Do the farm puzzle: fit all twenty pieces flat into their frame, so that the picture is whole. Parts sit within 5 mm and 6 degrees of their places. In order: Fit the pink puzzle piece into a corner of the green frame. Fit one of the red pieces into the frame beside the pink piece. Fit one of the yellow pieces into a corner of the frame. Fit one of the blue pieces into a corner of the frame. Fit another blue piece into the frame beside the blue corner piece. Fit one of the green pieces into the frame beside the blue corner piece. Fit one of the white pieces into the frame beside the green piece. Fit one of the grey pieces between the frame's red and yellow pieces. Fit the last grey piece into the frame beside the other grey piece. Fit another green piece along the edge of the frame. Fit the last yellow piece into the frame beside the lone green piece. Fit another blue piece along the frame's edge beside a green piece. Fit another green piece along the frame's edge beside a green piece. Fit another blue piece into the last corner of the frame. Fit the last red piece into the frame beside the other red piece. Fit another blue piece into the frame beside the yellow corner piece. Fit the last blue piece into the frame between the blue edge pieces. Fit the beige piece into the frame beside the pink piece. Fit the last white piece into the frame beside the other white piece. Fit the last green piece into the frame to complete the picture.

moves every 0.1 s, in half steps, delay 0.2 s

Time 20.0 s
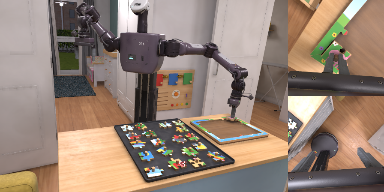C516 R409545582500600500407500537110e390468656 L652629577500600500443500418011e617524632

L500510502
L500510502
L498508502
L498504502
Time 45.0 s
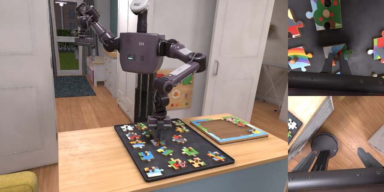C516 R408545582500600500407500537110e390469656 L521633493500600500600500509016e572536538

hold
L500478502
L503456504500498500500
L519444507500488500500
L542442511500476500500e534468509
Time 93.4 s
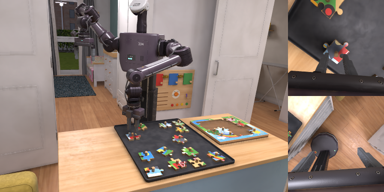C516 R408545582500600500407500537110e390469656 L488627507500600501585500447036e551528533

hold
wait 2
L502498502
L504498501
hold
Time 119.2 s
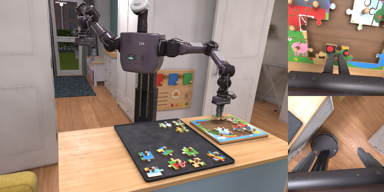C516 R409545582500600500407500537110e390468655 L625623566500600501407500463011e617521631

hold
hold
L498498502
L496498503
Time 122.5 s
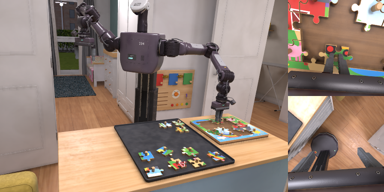C516 R409545582500600500407500537110e390468655 L625632567500600500408500460011e618524630

hold
hold
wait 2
L498476502
L494456499500502500500
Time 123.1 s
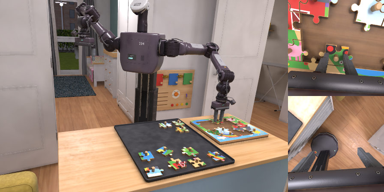C516 R409545582500600500407500537110e390468655 L624632567500600500408500460036e618524630

L471454485500510500500
L446460466500520500500
L421472452500528498500e512504462
L406484445500530500500e515510441
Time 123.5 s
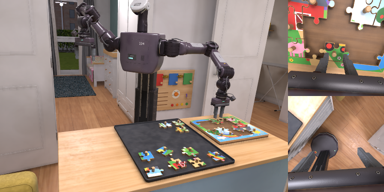C516 R409545582500600500407500537110e390468655 L623626566500600500408500462036e617522630

L397494442500530500500e516510426
L394498445500532500500e512510413
L393498451500532500500
L393498453500532500500
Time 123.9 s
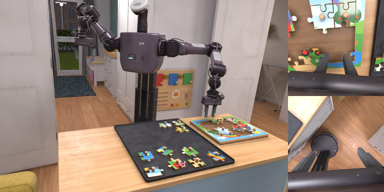C516 R408545582500600500407500537110e390468655 L602621553500600500401500485036e620523618

L391500455498532500500
L392504457498532500500
L407512467500528500500
L427520476500522502500
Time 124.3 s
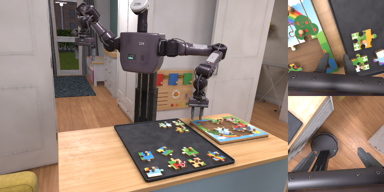C516 R409545582500600500407500537110e390468656 L578621542500600500400501510036e620524595

L453524485500516502500
L477522494500510500500
L492512499498504500500
hold
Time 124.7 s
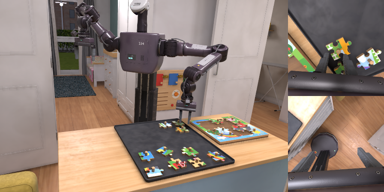C516 R408545582500600500407500537110e390468656 L562626535500600500404500527036e614525577

L498498502
hold
L498500500
L498514500
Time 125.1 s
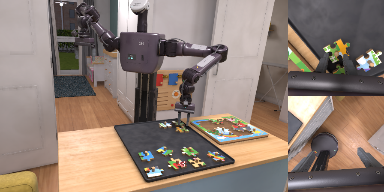C516 R409545582500600500407500537110e390468656 L561627535500600500404500529036e613525575

L498526500500500500464
L498526502
L499520504
L500510502
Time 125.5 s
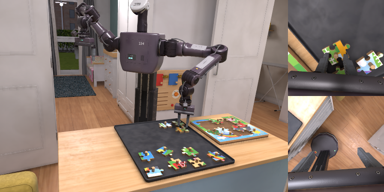C516 R408545582500600500407500537110e390468656 L560631534500600500404500529036e613525573

hold
hold
hold
L500476502
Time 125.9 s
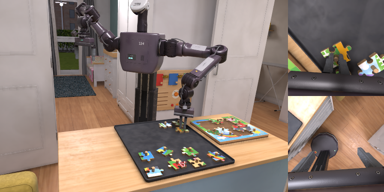C516 R408545582500600500407500537110e390468656 L560634535500600500404500529011e612526572

L503454504500504500500
L522444509500516500500
L545444513500532500500
L577458522502550500500e528500583
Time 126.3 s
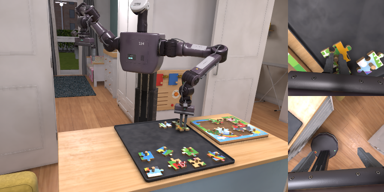C516 R408545582500600500407500537110e390468656 L561629535500600500405500530011e613525575

L604476529502566500500e527506599
L615490532500572500500
L619498533500572500500
L619500531500572500500
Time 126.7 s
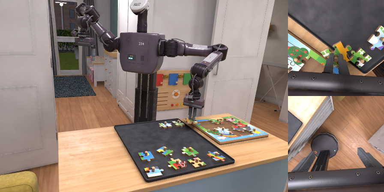C516 R408545582500600500407500537110e390468656 L577620539500600500421499562011e619525593

L616498529500574498500
L615500532498574498500e499486555
L613502532498572500500e497484543
L600506528500562500500e498484523
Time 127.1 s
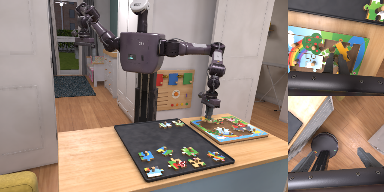C516 R409545582500600500407500537110e390468656 L603620545499600500466499594011e621522611

L581510523500552498500
L553512516500538498500
L530514509500524498500
L511510504500512498500
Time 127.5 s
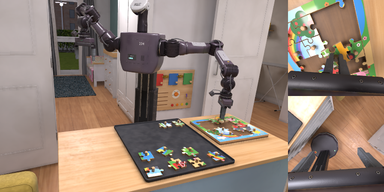C516 R409545582500600500407500537110e390469656 L625621551499600500512500599011e620519617

L503502504
hold
hold
hold
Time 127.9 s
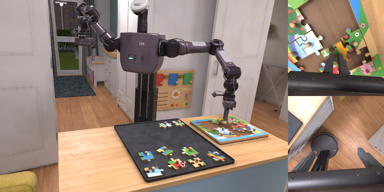C516 R409545582500600500407500537110e390468656 L630624552500600500524500597011e620518616

L498502502
L498506502
L498510502498500500500
L500510502
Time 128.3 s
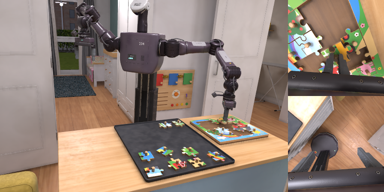C516 R409545582500600500407500537110e390468656 L629624552500600500524499597011e620518616

L501508504
L498508502
L498510502
L498510502
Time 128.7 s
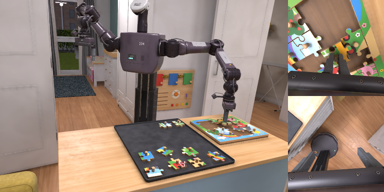C516 R409545582500600500407500537110e390468656 L630627553500600500524500597011e620518615

L498508502
L498508502
L498510502
L498510502
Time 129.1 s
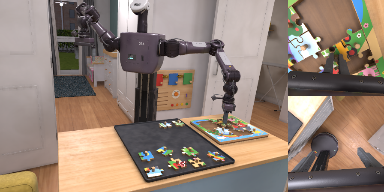C516 R409545582500600500407500537110e390468656 L630629552500600500524500597011e620519614

L500508502
L500508502
hold
hold
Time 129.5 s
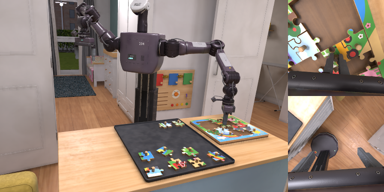C516 R409545582500600500407500537110e390468656 L630632552500600500523500597011e621519613

hold
L498498502500500500525
hold
hold
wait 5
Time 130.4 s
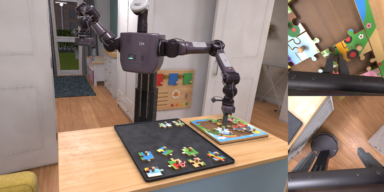C516 R409545582500600500407500537110e390468656 L630632553500600500523500597016e621519612

hold
hold
L498488502
L498466502e499500516
L500448502
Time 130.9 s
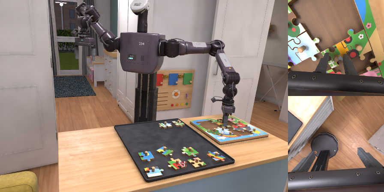C516 R409545582500600500407500537110e390468656 L630632553500600500524500597036e621519612

L500438502
L499450504
L498476502
hold
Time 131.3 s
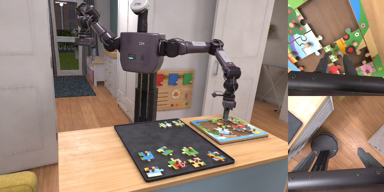C516 R409545582500600500407500537110e390468656 L630622552500600500524500597036e620517617

L500500502
hold
hold
B501499501
